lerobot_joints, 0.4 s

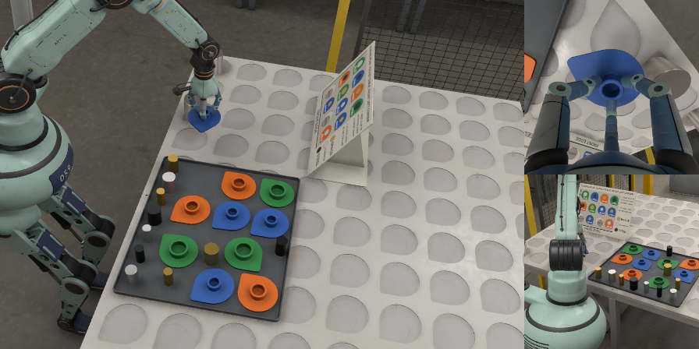R joints -35 38 98 -8 38 -58, 413 299 110, 0 0 -100, -15 99 -1, 31, tips 0 -25 146, 20 11 146, -20 11 146. Torso joints 278. Base. Camera 718 -1003 1292, -5 67 -74, 99 15 7
{"j1.pos": -34.6, "j2.pos": 38.3, "j3.pos": 98.0, "j4.pos": -7.8, "j5.pos": 37.5, "j6.pos": -58.1, "grip.pos": 22, "thumb_x.pos": 0.0, "thumb_y.pos": -24.5, "thumb_z.pos": 146.1, "index_x.pos": 20.4, "index_y.pos": 11.1, "index_z.pos": 146.2, "middle_x.pos": -19.8, "middle_y.pos": 11.0, "middle_z.pos": 146.0, "t1.pos": 278.0, "forward.pos": 0.0, "left.pos": 0.0, "turn_left.pos": 0.0}

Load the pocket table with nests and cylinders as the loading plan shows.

{"j1.pos": -45.0, "j2.pos": 45.0, "j3.pos": 83.3, "j4.pos": -7.2, "j5.pos": 46.4, "j6.pos": -25.5, "grip.pos": 11, "thumb_x.pos": 0.0, "thumb_y.pos": -9.0, "thumb_z.pos": 139.5, "index_x.pos": 0.4, "index_y.pos": -0.1, "index_z.pos": 135.7, "middle_x.pos": -0.2, "middle_y.pos": -0.3, "middle_z.pos": 135.6, "t1.pos": 278.1, "forward.pos": 0.0, "left.pos": 0.0, "turn_left.pos": 0.0}
